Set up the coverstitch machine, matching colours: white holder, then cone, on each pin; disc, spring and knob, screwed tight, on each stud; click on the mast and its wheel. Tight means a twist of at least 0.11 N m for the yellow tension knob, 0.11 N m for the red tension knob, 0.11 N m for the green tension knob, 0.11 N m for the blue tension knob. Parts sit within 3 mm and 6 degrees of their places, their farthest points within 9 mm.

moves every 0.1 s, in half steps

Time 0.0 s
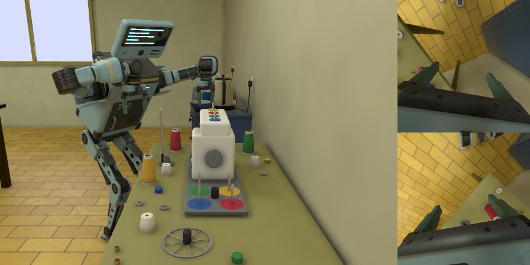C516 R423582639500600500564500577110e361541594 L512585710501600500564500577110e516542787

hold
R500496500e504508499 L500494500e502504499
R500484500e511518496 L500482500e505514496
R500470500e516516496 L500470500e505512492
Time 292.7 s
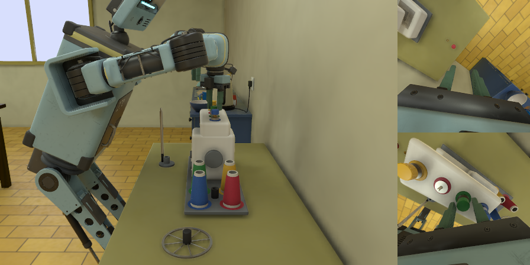C516 R514562558499600501579501439039e492508483 L498547665500600500455500589037e439520707

R500502500500392500500
R500500500500390500500
R500500500500392500500e502508499
R500500500500392500500
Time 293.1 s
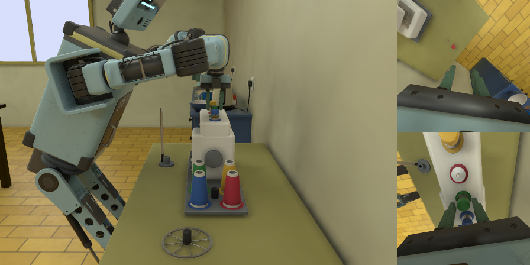C516 R514563558499600501599501516039e493512483 L498548665500600501455499589037e439521707

R500500500500392500500
R500500500500390500500
R500500500500390500500
R500500500500392500500
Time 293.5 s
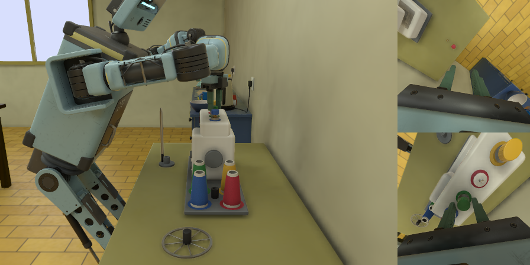C516 R514562558499600501556500583039e494515483 L498547665500600500455500589037e439521707

R498502501500392500500
R501500502500390500500e501504504
R500500500500390500500
R500500500500392500500
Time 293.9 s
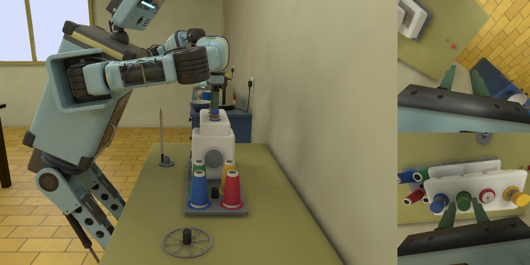C516 R514562558499600501477499597039e494517483 L498547665500600501455500589037e439520707

R500502500500392500500
R501498502500390500500
R500500500500398500500
R500500500500438500500
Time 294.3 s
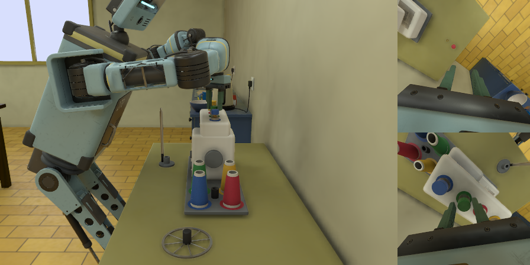C516 R514562558499600501420499560039e495520483 L498548665500600501455499589037e439520707

R500500500500476500500
hold
R500500500500500500462
hold
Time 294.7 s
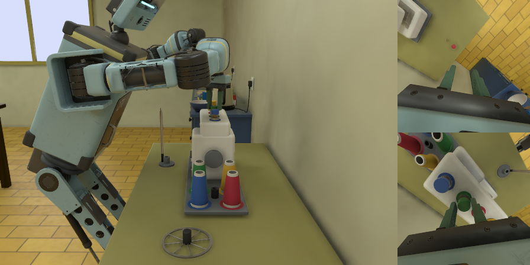C516 R514562558499600501414498551028e495520483 L498548665500600500455500589037e439520707

hold
hold
R500500500499508498500
R500500500499542498500
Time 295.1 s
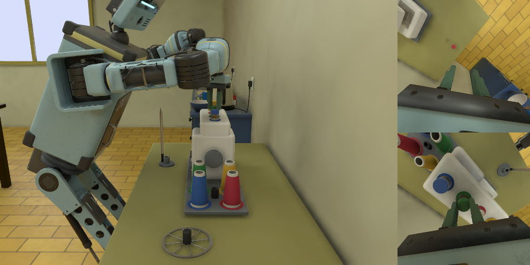C516 R514562558499600501418499557027e495520483 L498548665500600501455500589037e439520707

R500500500500578500500e499490496
R502500499500594500500
R502500499500598500500
R502500499500598500500
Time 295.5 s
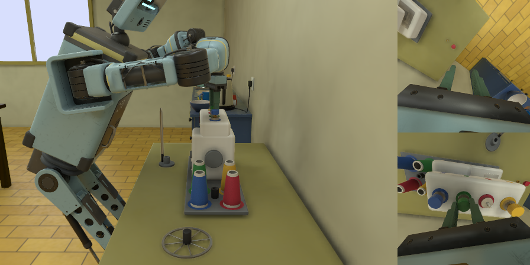C516 R514562558499600501474499596027e494518483 L497547665500600500455500589037e439521707

R502500499500598500500e497488497
R502500499500598500500
R501500497500600500500
R501500497500600500500e497486499
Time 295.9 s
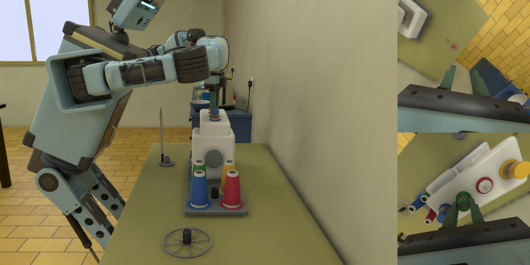C516 R514562558499600501546500589027e494516483 L497548665500600500455500589037e439521707

R501500497500598500500
R502500499500596500500
R501500497500598500500
R501500497500598500500e496486495
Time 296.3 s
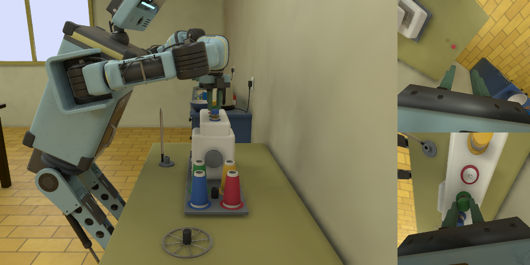C516 R514562558499600501594501535027e494514483 L497548665500600500455500589037e439521707

R501500497500598500500
R501500497500598500500
R501500497500594500500
R501500497500560500500
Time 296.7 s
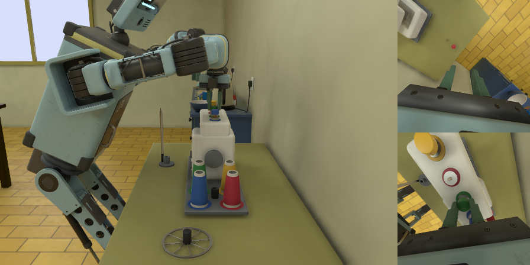C516 R514563558499600501595501470027e493511483 L497547665500600500455500589037e439521707

hold
R502500499500506500500
hold
R502500499500504500512 L501504497500500500493
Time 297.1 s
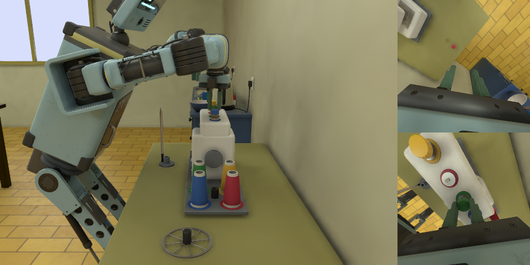C516 R514562558499600501594501466029e493511483 L497548665500600500455500589037e439521707

L504518492500502500500
R500498500 L505536485500506500500
R499480498500498500500 L506556476500510500500
R498462494500494500500e493474498 L508572469500510500500
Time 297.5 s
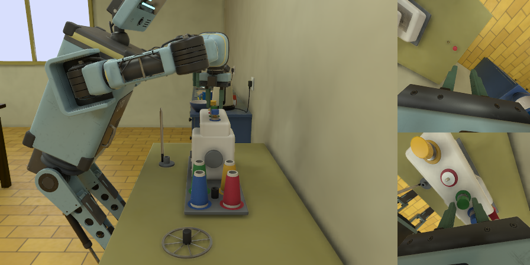C516 R514561558499600501594501466039e493510483 L499555661500600501459499591030e440523707

R495454470500484500500 L510584462500512500500
R489456440500474500500 L511590460500514500500
R485468418500466500500 L510594458500514500500
R483478408498464501500 L511594460499514498500
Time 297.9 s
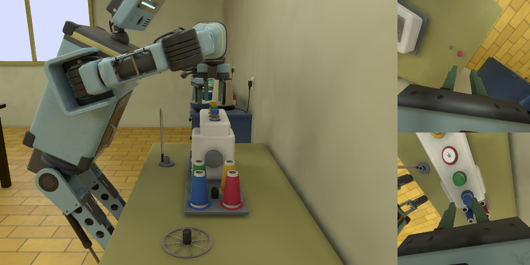C516 R512551544500600501599500486039e488506472 L501577652500600501469499595030e445527705

R482486404498464501500 L511594462499514498500
R481488403498464501500 L511596462499516498500
R480490401501464502500 L511596460500514500500
R481494403501464502500 L510594462500514500500e537526480
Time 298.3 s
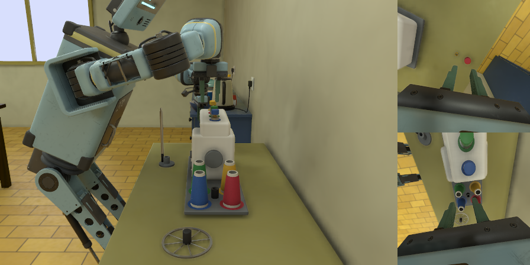C516 R508549523499600501599500514039e479510454 L504599643500600501480499598030e452533702

R483496402498464501500 L509594467497514499500
R481496403498464501500e438514431 L509590473499514498500
R481496403498464501500e436514436 L506580481500510500500
R483496402500464500500e434518441 L503566486500508500500
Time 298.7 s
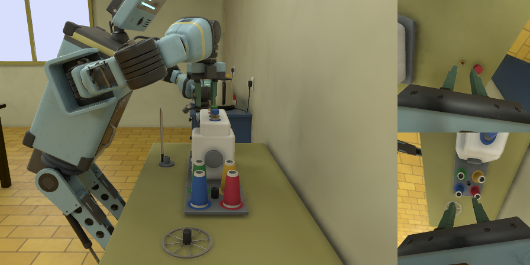C516 R504548501500600500592500540039e466513439 L505617638500600501489499599030e459540697

R483496402500464500500 L504546494499506498500
R481498403498464501500 L500530500
R482496404498462501500 L500512500
R482498406498464501500
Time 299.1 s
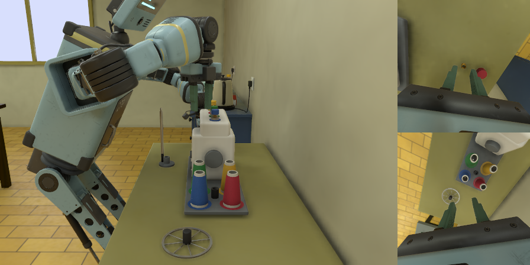C516 R500547480500600500577500564039e451518428 L506623638501600501491499600030e460543696

R484498416500470500500
R488500432500474500500
R493500452498482501500
R496502472498488501500
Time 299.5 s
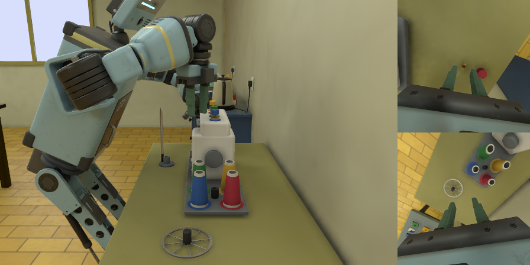C516 R498547466500600500566500575039e441522423 L506623638501600501491499600030e460543696

R498502488
hold
R500500500500500500500
hold
L500504500
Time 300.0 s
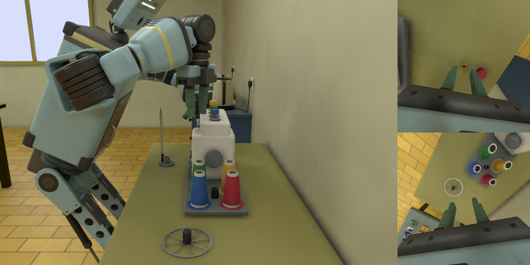C516 R498547465500600500564500577039e440522423 L506623638501600501491499600030e460543696

L500520500
L499536498
L497538499
L498530501
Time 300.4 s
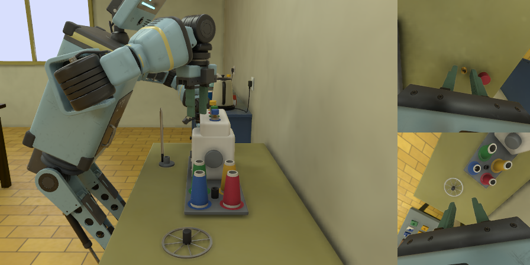C516 R498547466500600500564500577039e440522423 L505629638501600501491499600030e461546695

L500516500
hold
hold
L500500500
L500500500500500500470
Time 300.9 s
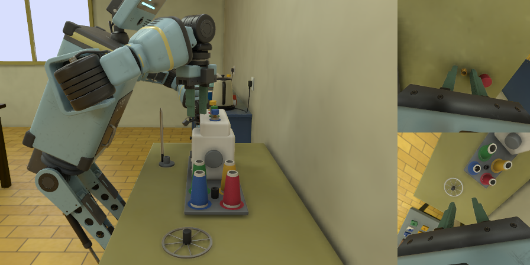C516 R498547466500600500564500577039e440522423 L505631638501600501491499600030e461547694

hold
hold
hold
hold
hold
